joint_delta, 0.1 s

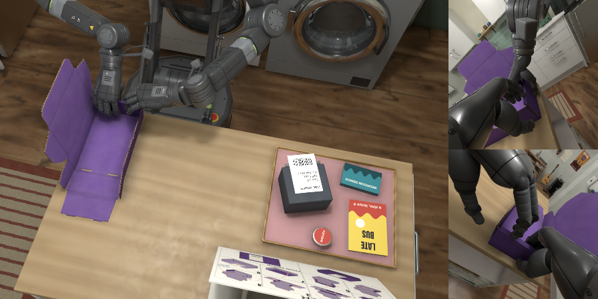R joints 50 23 -78 95 14 -74 74, 491 -41 842, 7 0 -100, 100 1 7, 5, tips 15 37 123, 21 57 125, 4 57 125, -12 59 121, -27 59 109. L joints 42 25 -45 71 99 -64 -72, 492 45 885, 2 -39 -92, -5 92 -39, 51, tips 15 -14 124, 22 -81 125, 4 -79 125, -12 -80 122, -28 -82 109. Torso joints 369. Base. Camera 1189 370 1988, -48 -5 -87, -19 98 5

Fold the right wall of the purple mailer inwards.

R501500501501502499499495t501508497i500492497m501496498r500499499l500500500 L497492494483492503491499t500500500i499502501m500500500r500500500l500501500 B500500500
